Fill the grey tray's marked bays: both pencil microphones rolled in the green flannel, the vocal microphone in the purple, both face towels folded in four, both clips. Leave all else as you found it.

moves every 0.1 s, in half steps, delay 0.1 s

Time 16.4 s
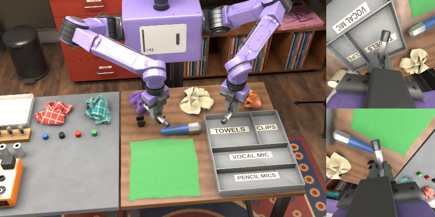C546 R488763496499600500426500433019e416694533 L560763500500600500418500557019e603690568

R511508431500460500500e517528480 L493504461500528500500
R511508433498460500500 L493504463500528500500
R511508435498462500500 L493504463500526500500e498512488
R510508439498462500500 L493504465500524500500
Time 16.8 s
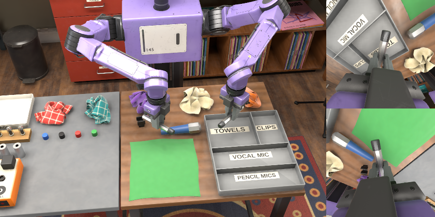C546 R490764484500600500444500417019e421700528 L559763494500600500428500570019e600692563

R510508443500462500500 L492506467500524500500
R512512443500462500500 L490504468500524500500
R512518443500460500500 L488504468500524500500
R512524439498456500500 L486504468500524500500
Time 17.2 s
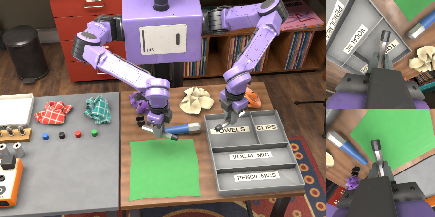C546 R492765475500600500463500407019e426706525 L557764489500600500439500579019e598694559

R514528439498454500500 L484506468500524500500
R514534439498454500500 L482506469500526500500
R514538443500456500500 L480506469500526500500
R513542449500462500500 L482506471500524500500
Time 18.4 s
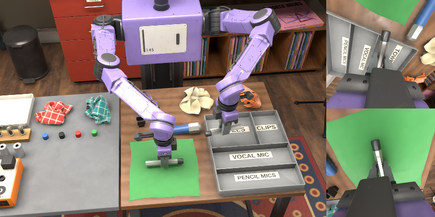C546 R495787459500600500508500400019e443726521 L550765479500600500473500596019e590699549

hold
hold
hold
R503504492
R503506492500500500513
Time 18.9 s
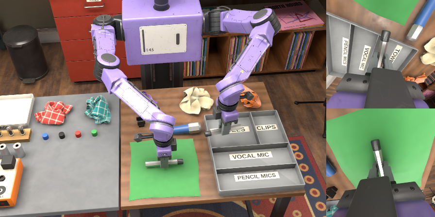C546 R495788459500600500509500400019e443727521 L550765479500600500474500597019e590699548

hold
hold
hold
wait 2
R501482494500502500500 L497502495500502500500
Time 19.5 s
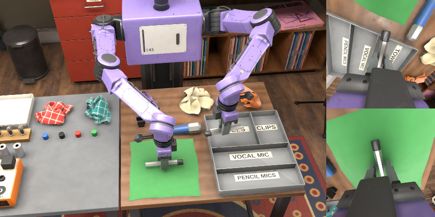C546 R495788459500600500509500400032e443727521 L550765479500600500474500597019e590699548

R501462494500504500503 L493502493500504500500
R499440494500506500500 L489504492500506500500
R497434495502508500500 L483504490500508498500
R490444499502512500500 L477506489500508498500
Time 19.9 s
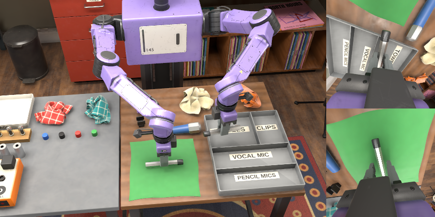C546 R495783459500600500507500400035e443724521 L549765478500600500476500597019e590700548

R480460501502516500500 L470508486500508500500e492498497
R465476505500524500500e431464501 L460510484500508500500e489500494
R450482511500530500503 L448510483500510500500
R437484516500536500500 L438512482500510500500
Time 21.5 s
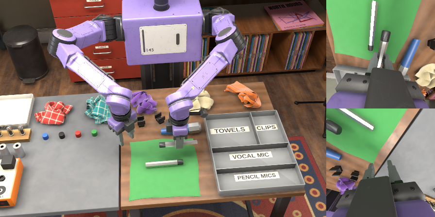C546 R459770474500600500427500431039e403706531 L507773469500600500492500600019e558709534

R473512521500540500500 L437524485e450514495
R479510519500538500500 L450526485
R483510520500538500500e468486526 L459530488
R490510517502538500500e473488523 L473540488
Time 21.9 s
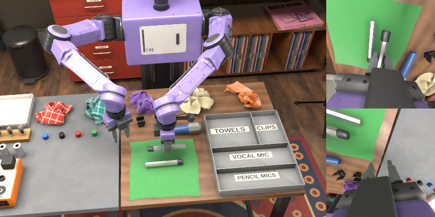C546 R455772477500600500415500448039e398704535 L498776468500600500492500600019e547715533

R496512518502538500500 L485552492
R498510514502532500500 L493554491
R501510510500526500500 L495550493
R501508506500516500500 L497534494
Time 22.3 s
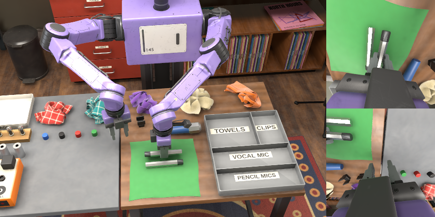C546 R453773481500600500405500470039e396703537 L495785467500600500492500600019e543719533

hold
R500502498
L499504494
hold
hold
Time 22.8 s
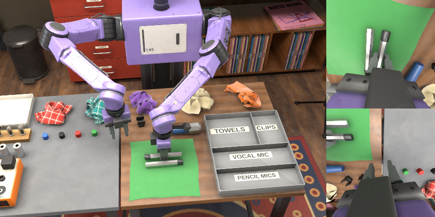C546 R453774482500600500403500475039e396703537 L495788467500600500492500600019e543721532

L499502494500500500508
hold
hold
hold
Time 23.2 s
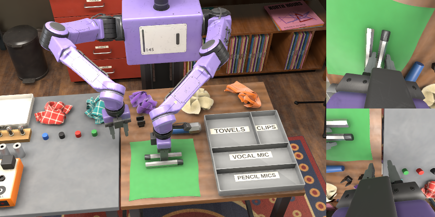C546 R453773482500600500403500474039e396703537 L495788467500600499492501600027e543721532

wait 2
R503504496500496500500 L497500494
R505504497500492500500 L497494494
R509504495500484500500 L497486494
R511504495502476500497 L499480494
R513506496502468502500 L499476494502498500500
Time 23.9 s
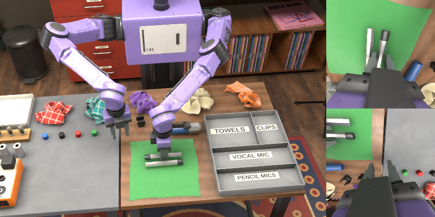C546 R454774482500600500405500469038e396703537 L495786467500600499492501600027e543720532

R515508496500462502500e494506501 L499474496
R517508496500460500500e494508501 L499476496
R517506494500458500500e494508501 L497478495
R517506494500460500500e496504501 L499484496
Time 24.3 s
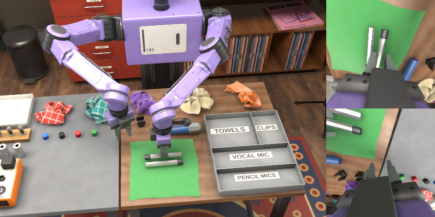C546 R457774481500600500414500449036e397705536 L495781468500600500491500600027e543718533

R517506494500460500497e496504501 L503490496
R517508496500462500500e496502501 L508496501
R517510496500462500500e496504499 L517498506500500500503
R519508496500462500500e496504499 L527500512
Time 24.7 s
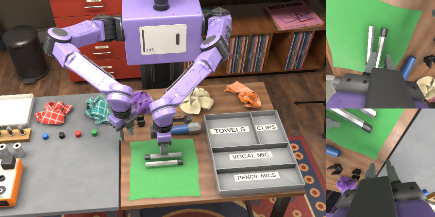C546 R459775481500600500428500430033e398707534 L495779468500600500491500600029e544717533

R519510496500462500500 L536500517
R521510497500462500500 L541502522
R519512496500462500500 L545500524
R521512497500460500500 L545502526e571460516
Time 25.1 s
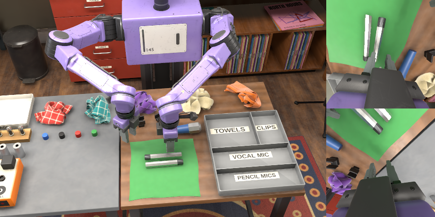C546 R463776481500600500446500416033e400709532 L502779472500600500491500600030e552711533

R521510497500460500500 L545502526502500498503e566464517
R521512497500460500500 L539502525
R519514494500460500500 L535502523
R519514494500458500500 L529504522
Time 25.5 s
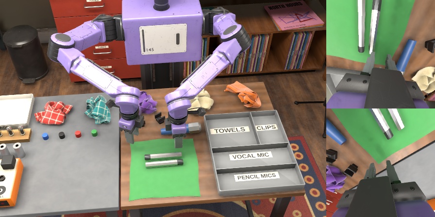C546 R466777481500600500464500407033e402711531 L508779476500600500491500600033e562707535

R521516497500456500500e498512498 L523506521
R521518497500454500500e498514498 L519512521
R520520499500456500500e496516497 L517516521
R519524496500464500500 L514522516
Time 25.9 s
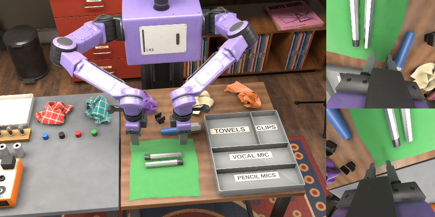C546 R469780481500600500492500400033e403713529 L513779481501600500491500600033e568705537

R516528498500472500500 L509528509
R514540498 L505542505
R510546497 L502550500
R506536497 L500542498
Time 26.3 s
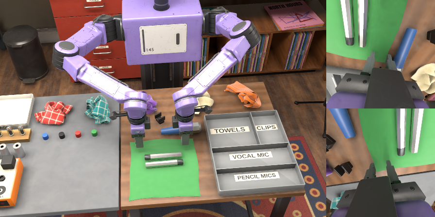C546 R472785481499600500508500400033e405717527 L515784484501600500491500600033e571705537

hold
hold
R500504498
hold
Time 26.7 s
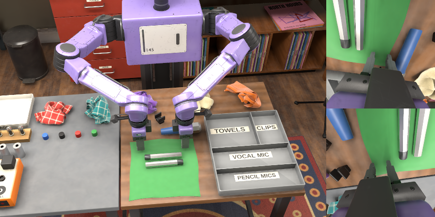C546 R472788481500600500508500400033e406718527 L515788484501600500491500600033e571707537

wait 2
R501504496 L499504496
R501508494 L499508494
R501514492 L499514492
R501516492 L501516492
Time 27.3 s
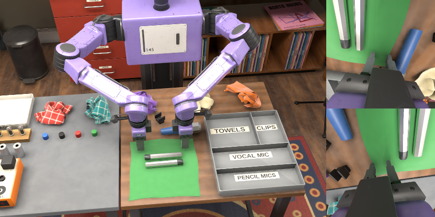C546 R472788481500600500508500400033e406719527 L515788483501600500491500600033e570707537

R501514492 L501514492
R501512496 L501512494
R501512496
hold
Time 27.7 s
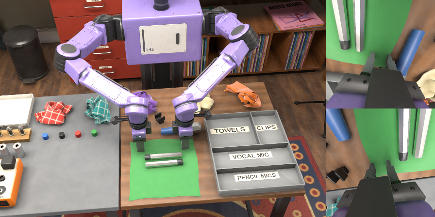C546 R472790481500600500508500400033e406719526 L515789483500600500491500600033e570708536

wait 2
R501512496500500500494 L501510494500500500494
R501510494
R501510492 L501510492
R501512490500500500496 L501510490500500500496
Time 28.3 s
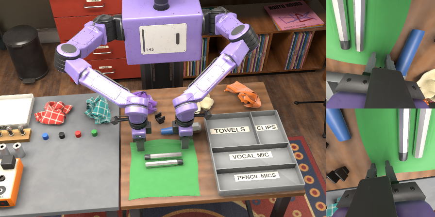C546 R472790481500600500508500400028e406719526 L515789483500600500491500600027e570708536

R501510490 L502510488
R501510490500500500495 L502510488500500500496
R502510488 L502512488
R502512488500500500496 L502512488502500500495
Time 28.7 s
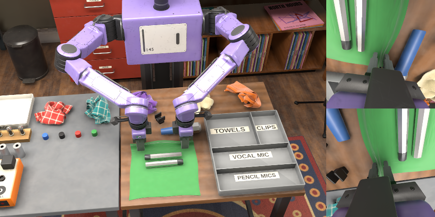C546 R472790480500600500508500400019e407719526 L515789482500600500491500600020e570708536

R502512488 L500510488
R500510488500500500496 L500512488500500498496
L502512488
R499512490500500502497 L502512488500500500497
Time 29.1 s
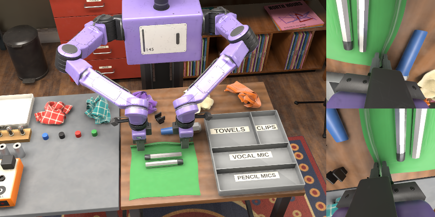C546 R473790479500600500508500400011e407720526 L515789481500600500492500600011e569709536

R501512490 L502512488
R502512488500500500497 L502512488500500500497
R502512488 L502510488
R500512488 L502512488
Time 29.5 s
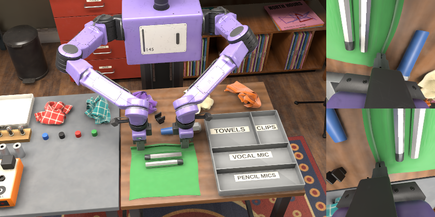C546 R473790478500600499508500400002e408720526 L515789481500600500492500600002e569709535

R500512488 L502512488
R499512490500500502497
hold
hold
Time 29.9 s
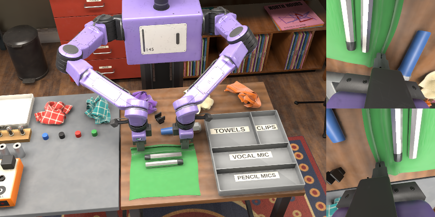C546 R473790477500600499508499400002e408720525 L515789480500600500492500600002e569710535

R501510494502498500504
hold
R501510492 L501510492
R501506490 L501506492
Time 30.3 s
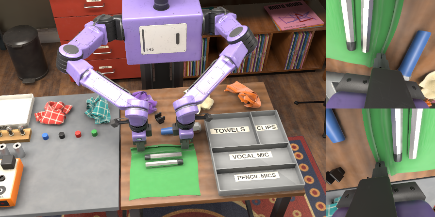C546 R473790477500600500508500400002e408720525 L515789480500600500492500600002e569710535

R502498488 L501500490
R500488484 L502490486
R501480480 L500482484
R503476480 L500476484
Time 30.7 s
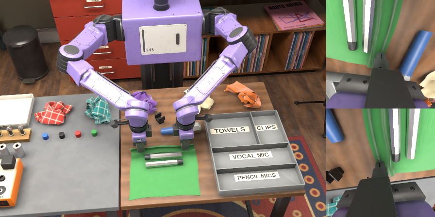C546 R473789476500600500508500400002e409719525 L515789479500600500492500600002e568709535

R503478478 L500478482
R504480472 L503480476502500500500
R502484468 L502484470
R503488466 L503490466
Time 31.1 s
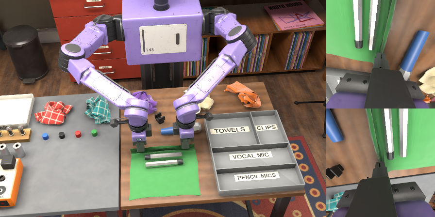C546 R473784473500600500508500400002e411718525 L515784476500600500492500600002e567709535

R503494464 L501494464
R503500462 L503498462
R503502462 L503502460
R503504462e511506495 L503506460
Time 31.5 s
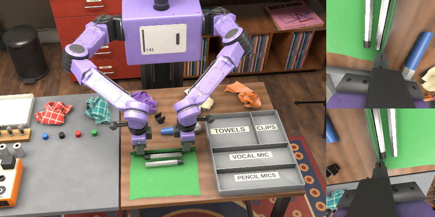C546 R473782467500600500508500400002e415718524 L516782471500600501492499600002e564711534

R505506462 L501506460
R503508462 L501506460
R503506462 L501506460
R503508462 L503508460
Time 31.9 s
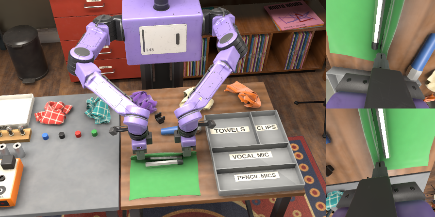C546 R474783462500600500509500400002e420721522 L516783465500600501492499600002e559715533

R505508464 L501508464
R504508470 L500508468
R503506476 L500506474
hold
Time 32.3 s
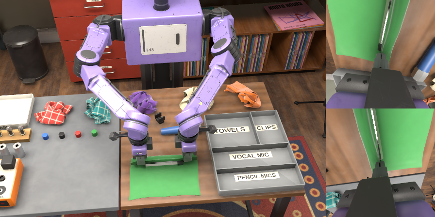C546 R474783457500600500508500400002e425723521 L517783460500600501492499600002e553719532

R501504490 L500504488498500500500
hold
hold
hold
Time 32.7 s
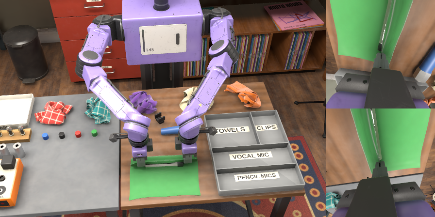C546 R475784455500600500508500400002e427723521 L517784459500600500492500600002e552721531

hold
hold
R501504494
R501504492
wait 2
R501504494
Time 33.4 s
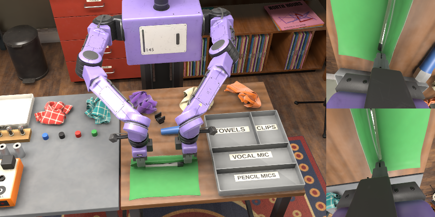C546 R475784455500600500508500400002e427723521 L517784459500600500492500600002e552720531

hold
hold
R501504494502500500512 L499504492500500500512
hold
hold
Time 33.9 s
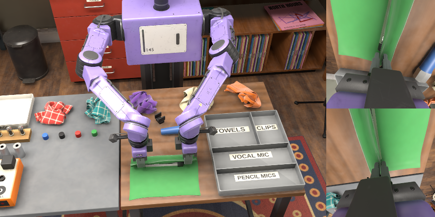C546 R474784455500600500508500400014e427723521 L517784459500600500492500600014e552720531

hold
hold
hold
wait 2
R503502480494500499500 L499502478496500499500
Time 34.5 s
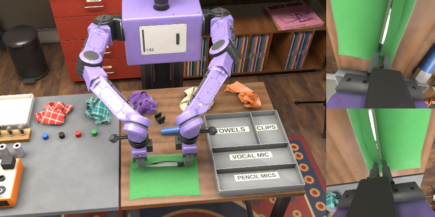C546 R474784455500600501508501400014e427723521 L517784459500600500492500600014e553720531

R505502466488500498503 L499502464492498499503
R504500454484502498500 L500502452486496498500
R504500452480506497500 L501500450482492500500
R504494454476514495500 L500496452478486501500
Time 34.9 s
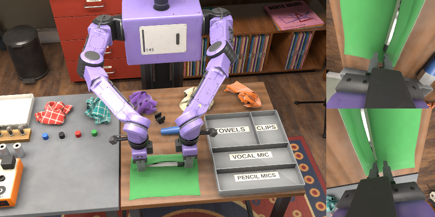C546 R475784451501600494508494400017e428724521 L517783454501600495490505599017e550722531

R506488458475522495503 L502490456476478501503e533460507
R503486464475526493500 L503486460473474502500
R505488466477528493500e462476509 L501486466475472503500
R504490470481530489500e467478506 L502490468481470507500
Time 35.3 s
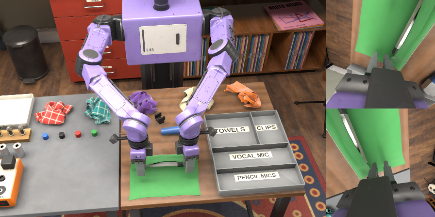C546 R475781445502598480495480402020e427722521 L517781448501598481478519596020e552720532

R504492472487532488504e475480507 L500492472485468510504
R503494476490532486500e473484506 L500494474488468511500
R503496478492532487500e477480507 L499496476488468513500
R501496480492532485500e473482506 L499494478490468513500
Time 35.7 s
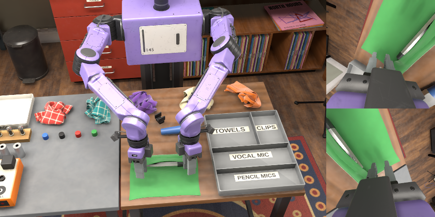C546 R476780441504596472478474406024e424721522 L518780445501596473462525589024e554717532

R501496480492534485504 L501496478490466513503
R501496480492534487500 L501496480490466513500
R501496480492532487500 L501496480490468513500
R500496482492532487500 L501496480488468513500
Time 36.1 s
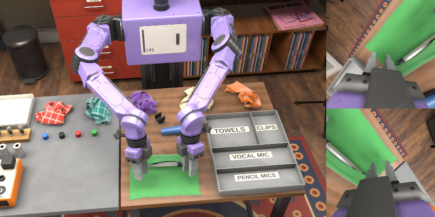C546 R476778439506594466456472415028e423720522 L518779442499594466442527576027e554715532

R500498482492532485503 L501496480490468513504
R500498482492532485500 L500498482490468513500
R500498482492532485500 L500498482490468511500
R500498482492532487500 L502498482490468511500
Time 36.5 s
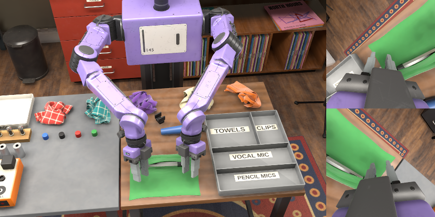C546 R476777436507591460438472426031e422718522 L518777440499592460426526562031e555713533

R500498484494534487500e483482508 L503498480488466513500
R500498482494534487500 L503498480488466513500
R498500482492532487500 L501500480490468513500
R499500480492532485500 L501500480490468513500
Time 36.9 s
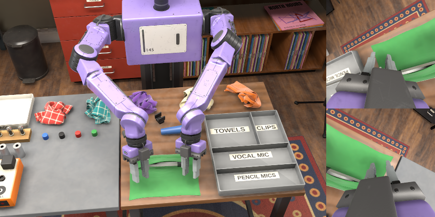C546 R476777435506589455425474439031e422717522 L519777438501589455415525547031e554711534

R499502480492532485500 L501500478490468513500e499476508
R501502478492534483500 L503502478490466515500
R501504478493534481500 L501504478489466519500
R501508478491536477500 L501508476487464522500
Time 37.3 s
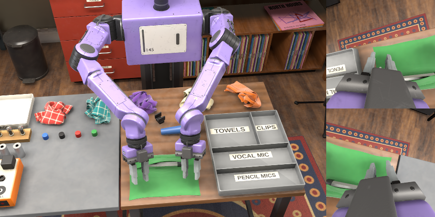C546 R475776432504586450413479456031e423716523 L519776436503587451406520528031e552710534

R499510478491538475500 L501510476487462522500
R499514478491536475500 L499514476487464522500
R499516476493534477500e490494503 L501516476489466521500
R499520476494528481500 L501518476490472517500
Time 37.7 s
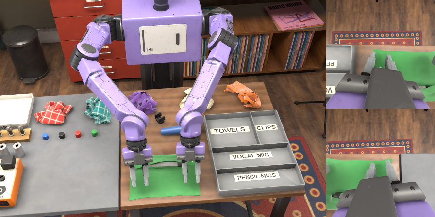C546 R475777429505583444402492479031e423716523 L519778432504583444400507504031e551710534

R501522476496520487500 L501520476492480513500
R501526478497512492500 L499528476
R503534478 L500532474497494504500
R503536478 L499536476
